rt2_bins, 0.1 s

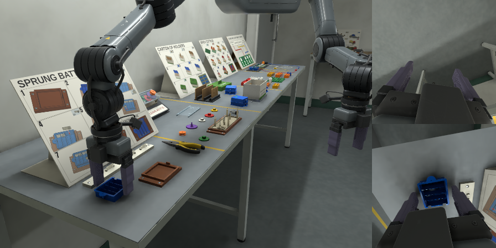R 394 -685 26, 0 0 -100, -76 -65 0, 80. L 494 -17 38, 0 0 -100, 0 -100 0, 94. Base. Camera 1026 -761 400, -86 37 -34, 40 92 -1

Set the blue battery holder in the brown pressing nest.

0 128 128 127 128 128 128 38 128 128 128 128 128 128 0 128 128 128
